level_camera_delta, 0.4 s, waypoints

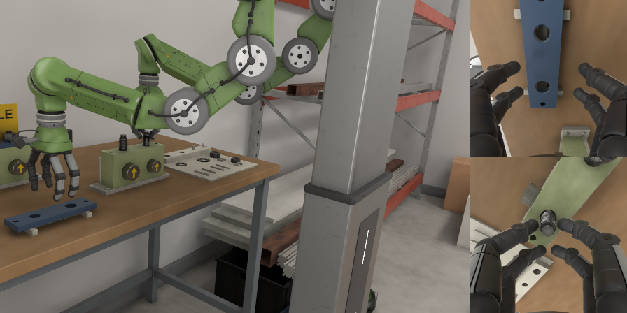R -247 288 1296, 0 100 0, -100 0 -3, 22, tips 18 -19 147, 18 19 147, -18 10 144, -18 -11 144. L -392 358 942, 0 100 0, -82 0 57, 70, tips 18 44 147, 18 -42 147, -18 -42 147, -18 43 147. Base. Camera 426, 2 25 97, 100 -9 0

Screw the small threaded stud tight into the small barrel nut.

R487500492499394500503t500499500i500502500m500509503r500493502 L500500500500500500501t500500500i500500500m500500500r500500500 B500500500
